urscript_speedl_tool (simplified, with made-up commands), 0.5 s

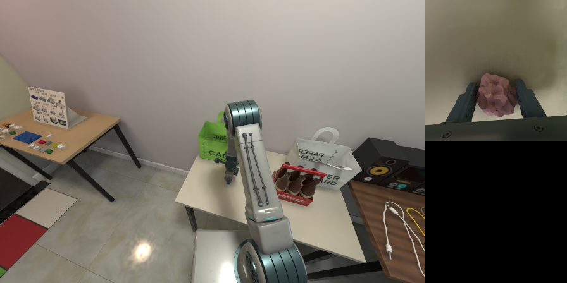R 105 799 490, 0 100 0, 30 0 96, 50. Base. Head 1 44. Camera 1528, 0 69 72, 100 0 0

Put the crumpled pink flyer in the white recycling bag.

speedl(in_tool([0.000, 0.000, 0.000, 0.00, 0.00, 0.00]), a=5)
rq_move(172)
set_base([0.000, 0.000, 0.000])
set_head([0.00, 0.00])
